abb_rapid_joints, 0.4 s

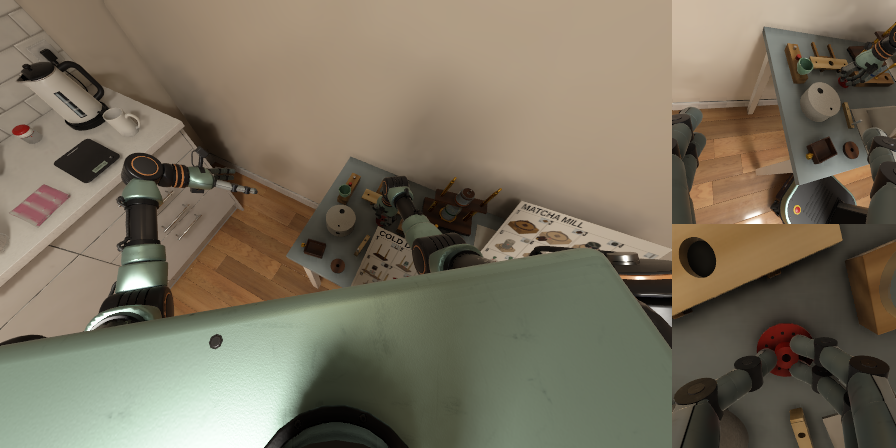R joints 22 4 47 3 -69 144, 505 -273 39, 0 0 -100, -83 -56 0, 10, tips 0 -14 145, 12 13 146, -12 12 146. L joints 19 21 83 66 -86 46, 575 217 314, 26 -70 -67, -75 -58 31, 126, tips 0 75 145, 12 -74 147, -12 -74 147. Torso joints 931. Base. Camera 116 -9 890, 42 -7 -90, -16 -99 0
T_ROB_R: MoveAbsJ [22.2,3.5,46.8,3.3,-69.0,143.7], vmax, fine, tool0;
T_ROB_R: g_MoveTo 9.7;
T_ROB_R: Set_thumb [0.0,-14.3,144.9];
T_ROB_R: Set_index [11.5,13.2,146.4];
T_ROB_R: Set_middle [-11.5,12.0,146.4];
T_ROB_L: MoveAbsJ [19.5,21.4,83.0,66.0,-85.7,46.0], vmax, fine, tool0;
T_ROB_L: g_MoveTo 126.1;
T_ROB_L: Set_thumb [0.0,75.1,145.4];
T_ROB_L: Set_index [11.5,-74.1,146.5];
T_ROB_L: Set_middle [-11.5,-74.1,146.5];
Set_torso [930.9];
Set_base [0.0,0.0,0.0];

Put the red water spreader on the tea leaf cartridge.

T_ROB_R: MoveAbsJ [9.1,4.5,78.7,3.8,-78.6,145.5], vmax, fine, tool0;
T_ROB_R: g_MoveTo 0.0;
T_ROB_R: Set_thumb [0.0,-4.7,141.2];
T_ROB_R: Set_index [11.5,4.6,143.4];
T_ROB_R: Set_middle [-11.5,4.7,143.3];
Set_base [0.1,0.0,0.0];
